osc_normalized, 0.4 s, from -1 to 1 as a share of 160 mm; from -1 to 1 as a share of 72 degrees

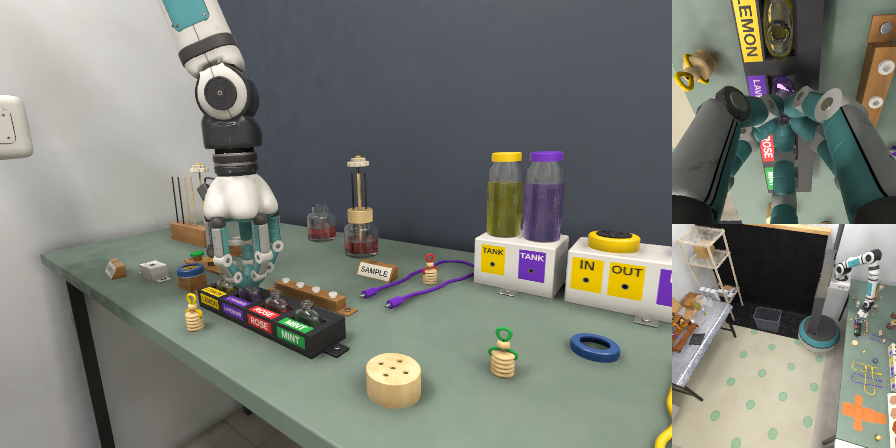R 354 -288 62, 0 0 -100, 55 -84 0, 10, tips 0 -13 146, 12 -4 146, 8 11 146, -7 10 146, -12 -4 146. Base. Camera 50 -743 249, 72 66 -21, 66 -75 -5

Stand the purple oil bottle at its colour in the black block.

[-0.001, -0.001, -0.029, 0.000, 0.000, 0.000, 1.00, 0.000, 0.000, 0.000, 0.000, 0.000, 0.000, 0.000, 0.000, 0.000, 0.000, 0.000, 0.000, -0.001, -0.010, 0.005, 0.000, 0.000, 0.000]
